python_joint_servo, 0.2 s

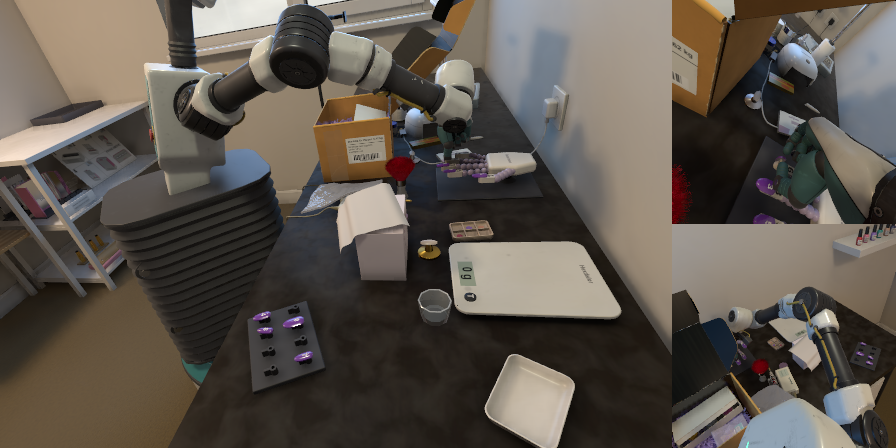R joints -27 124 76 -4 45 90, 572 -426 802, -1 -5 -100, 67 74 -5, 4, tips 17 33 106, 18 61 108, 7 43 74, -10 40 66, -21 39 60. Torso joints 137. Base. Camera -5 -1057 1195, 31 78 -55, 87 -46 -16
arm.servo_j([-0.476, 2.173, 1.331, -0.069, 0.787, 1.562])
arm.gripper.move(0.004)
arm.move_thumb(0.017, 0.033, 0.106)
arm.move_index(0.018, 0.061, 0.108)
arm.move_middle(0.007, 0.043, 0.074)
arm.move_ring(-0.010, 0.040, 0.066)
arm.move_little(-0.021, 0.039, 0.060)
torso.move(0.137)
base.move(0.000, 0.000, 0.000)

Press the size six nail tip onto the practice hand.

arm.servo_j([-0.449, 2.143, 1.367, -0.078, 0.747, 1.543])
arm.move_thumb(0.017, 0.034, 0.107)
